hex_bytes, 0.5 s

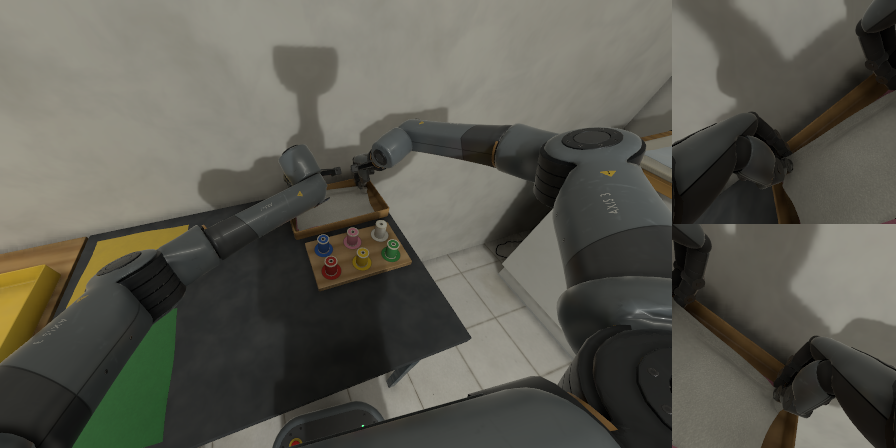R 79 502 628, -2 100 6, -31 -6 95, 0, tips 18 38 122, 24 50 123, 6 43 122, -14 43 56. L -103 497 568, -3 100 6, 30 6 -95, 0, tips 18 -45 121, 24 -57 125, 6 -53 123, -14 -43 57. Base. Head -12 48. Camera 553, 0 74 67, 100 0 0

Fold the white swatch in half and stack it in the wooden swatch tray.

7FC8BD93374D8057FDFFF8008008008008008008008008008008008007FF7489438C38027FDFFF800800800800800800800800800800800800800800800800800
